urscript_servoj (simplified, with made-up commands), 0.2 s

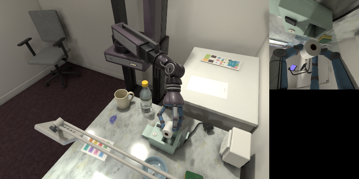R joints -61 45 36 -38 -52 -13, 481 529 133, 72 30 -62, -10 94 34, 32, tips 0 -41 146, 12 11 148, -11 10 148. Torso joints 556. Camera 813 602 681, -58 -43 -69, -51 85 -10
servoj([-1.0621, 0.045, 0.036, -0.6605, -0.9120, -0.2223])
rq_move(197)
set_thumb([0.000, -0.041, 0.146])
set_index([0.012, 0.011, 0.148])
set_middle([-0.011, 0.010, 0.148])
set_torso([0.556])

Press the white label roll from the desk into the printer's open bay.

servoj([-1.0513, 0.051, 0.042, -0.5849, -0.9578, -0.2797])
rq_move(223)
set_thumb([0.000, -0.014, 0.137])
set_index([0.007, -0.009, 0.141])
set_middle([-0.011, -0.009, 0.143])
